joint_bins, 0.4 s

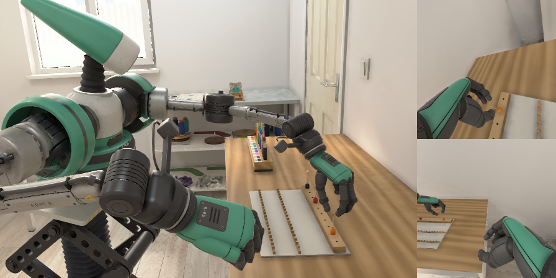R joints -32 87 51 98 118 -57 14, 512 -388 210, 1 60 -80, 100 -3 -1, 13, tips 15 27 124, 15 67 126, 6 44 74, -10 41 66, -21 39 60. L joints 93 16 -84 62 72 -52 16, 686 -17 91, 4 -2 -100, -84 54 -5, 18, tips 15 -30 125, 23 -63 125, 6 -64 125, -10 -40 66, -21 -39 59. Torso joints 201. Base. Camera 603 -880 522, -24 93 -28, 97 24 -5

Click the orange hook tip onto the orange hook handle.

128 128 128 128 128 128 128 36 128 128 128 128 128 128 128 128 128 128 128 128 128 128 128 114 125 125 122 119 141 128 49 128 128 128 128 128 128 128 128 128 128 128 128 128 128 128 128 128 128 128
